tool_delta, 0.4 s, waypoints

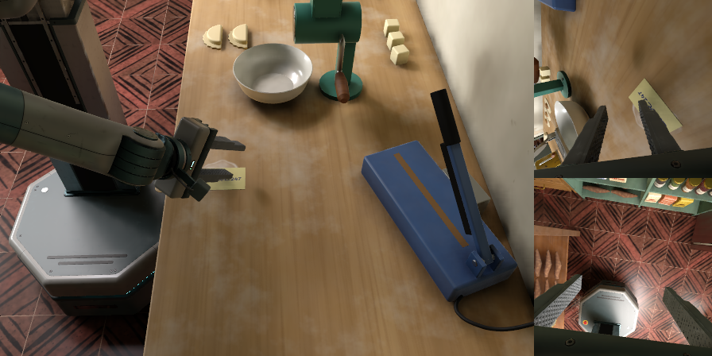R -614 428 317, 0 100 0, -100 0 -2, 128. L -81 709 629, 46 68 57, -43 73 -53, 49. Camera 753, -1 77 64, 100 2 0

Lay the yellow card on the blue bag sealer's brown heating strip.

R500500500500500500500 L502508507500500500500
